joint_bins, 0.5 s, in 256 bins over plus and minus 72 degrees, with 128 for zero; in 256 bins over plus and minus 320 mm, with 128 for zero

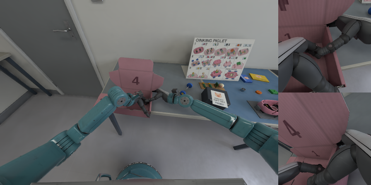R joints 48 43 -63 95 95 -17 47, 531 -52 826, -11 96 -26, 97 4 -25, 79, tips 17 3 125, 21 97 125, 4 97 125. L joints 40 13 -46 105 36 -76 72, 458 -53 805, -31 -63 -71, -93 4 37, 96, tips 15 14 122, 22 -102 125, 3 -104 126. Torso joints 234. Base. Camera 175 -1 1284, 65 -1 -76, -2 -100 0

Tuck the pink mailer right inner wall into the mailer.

126 128 129 128 130 128 124 233 127 126 128 128 128 128 128 128 128 129 127 128 126 129 129 127 253 128 126 129 128 126 127 128 127 128 128 128 128 128
